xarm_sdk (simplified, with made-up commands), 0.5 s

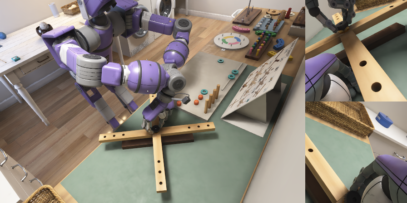R 537 -189 107, 0 -1 -100, -43 -90 1, 25, tips 14 26 124, 23 67 125, 6 67 124, -10 43 56. L 471 -58 20, -13 -11 -98, -65 76 0, 20, tips 15 -29 124, 24 -64 126, 6 -65 125, -10 -40 66. Base. Camera 876 -542 736, -49 52 -70, 79 61 -10
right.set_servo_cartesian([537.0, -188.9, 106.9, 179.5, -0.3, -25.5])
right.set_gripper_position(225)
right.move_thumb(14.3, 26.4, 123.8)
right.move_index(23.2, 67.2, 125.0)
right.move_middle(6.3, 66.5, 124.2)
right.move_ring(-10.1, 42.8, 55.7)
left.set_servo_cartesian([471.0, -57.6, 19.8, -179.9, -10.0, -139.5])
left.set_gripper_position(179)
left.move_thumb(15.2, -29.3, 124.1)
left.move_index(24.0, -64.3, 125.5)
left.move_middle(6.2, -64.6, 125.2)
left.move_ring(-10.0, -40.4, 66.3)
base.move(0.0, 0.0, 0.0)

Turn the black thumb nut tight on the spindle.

right.set_servo_cartesian([537.4, -189.6, 105.7, 179.6, -0.3, -33.6])
right.set_gripper_position(256)
right.move_thumb(14.5, 24.2, 124.2)
right.move_index(23.4, 68.7, 125.3)
right.move_middle(6.4, 68.8, 124.7)
right.move_ring(-10.1, 42.1, 56.4)
left.set_servo_cartesian([471.0, -58.0, 18.9, -180.0, -10.1, -139.5])
left.set_gripper_position(182)
left.move_thumb(15.3, -29.2, 124.1)
left.move_index(23.0, -64.3, 125.5)
left.move_middle(6.2, -63.9, 125.0)
left.move_ring(-10.0, -40.4, 66.4)
